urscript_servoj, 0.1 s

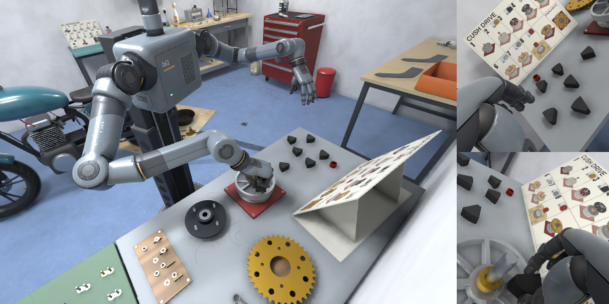R joints 15 56 -34 123 40 -58 24, 531 -170 106, 4 3 -100, 86 50 5, 12, tips 16 26 124, 25 67 125, 6 44 65, -13 42 58. L joints 3 61 4 117 77 -73 -17, 519 345 185, 0 0 -100, -76 65 0, 96, tips 17 13 122, 29 -106 123, 6 -107 125, -18 -107 121. Torso joints 733. Base. Camera 688 -622 668, -39 65 -66, 88 47 -6
servoj([0.2619, 0.9803, -0.5878, 2.1534, 0.6918, -1.0121, 0.4156]) # right
rq_move(222) # right
set_thumb([0.016, 0.026, 0.124]) # right
set_index([0.025, 0.067, 0.125]) # right
set_middle([0.006, 0.044, 0.065]) # right
set_ring([-0.013, 0.042, 0.058]) # right
servoj([0.0589, 1.0694, 0.0748, 2.0356, 1.3518, -1.2811, -0.2926]) # left
rq_move(0) # left
set_thumb([0.017, 0.013, 0.122]) # left
set_index([0.029, -0.106, 0.123]) # left
set_middle([0.006, -0.107, 0.125]) # left
set_ring([-0.018, -0.107, 0.121]) # left
set_torso([0.733])
set_base([0.000, 0.000, 0.0000])

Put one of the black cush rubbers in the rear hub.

servoj([0.2566, 0.9753, -0.5901, 2.1446, 0.6863, -0.9980, 0.4116]) # right
rq_move(255) # right
set_thumb([0.018, 0.033, 0.122]) # right
set_index([0.025, 0.060, 0.124]) # right
